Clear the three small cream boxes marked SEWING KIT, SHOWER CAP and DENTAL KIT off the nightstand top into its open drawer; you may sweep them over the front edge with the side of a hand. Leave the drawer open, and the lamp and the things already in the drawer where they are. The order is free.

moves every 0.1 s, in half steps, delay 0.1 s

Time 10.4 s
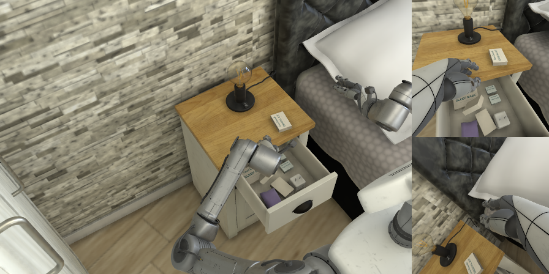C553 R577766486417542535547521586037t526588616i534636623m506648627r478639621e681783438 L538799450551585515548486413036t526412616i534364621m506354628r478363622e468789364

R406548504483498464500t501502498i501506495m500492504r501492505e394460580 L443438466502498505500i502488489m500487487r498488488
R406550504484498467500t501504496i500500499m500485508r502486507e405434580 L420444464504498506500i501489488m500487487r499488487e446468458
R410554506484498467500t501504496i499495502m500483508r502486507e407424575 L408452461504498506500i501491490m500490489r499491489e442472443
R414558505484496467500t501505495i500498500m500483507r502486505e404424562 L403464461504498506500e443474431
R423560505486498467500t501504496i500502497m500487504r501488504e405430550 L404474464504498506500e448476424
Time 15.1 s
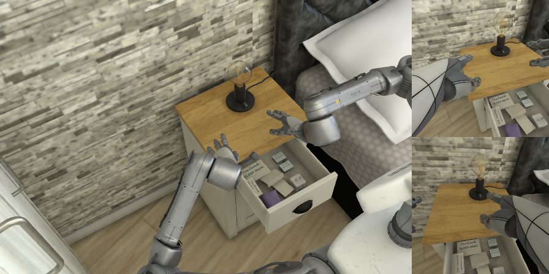C553 R533781453452587494496504600058t526588616i537656602m506669605r475660601e633735472 L504783434543588522551496414058t526412616i537342601m506333609r475340601e448777340

hold
hold
hold
hold
hold
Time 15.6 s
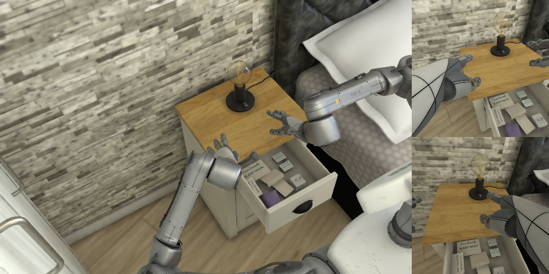C553 R533782453452587494496504600058t526588616i537656602m506669605r475660601e633735472 L505783434543588522551496414058t526412616i537342601m506333609r475340601e448777340

hold
hold
hold
hold
hold
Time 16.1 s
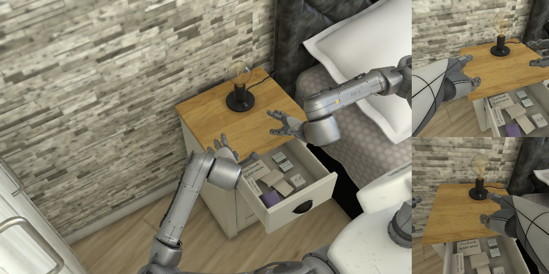C553 R533782453452587494496504600058t526588616i537656602m506669605r475660601e633735472 L505783434543588522551496414058t526412616i537342601m506333609r475340601e448777340

done
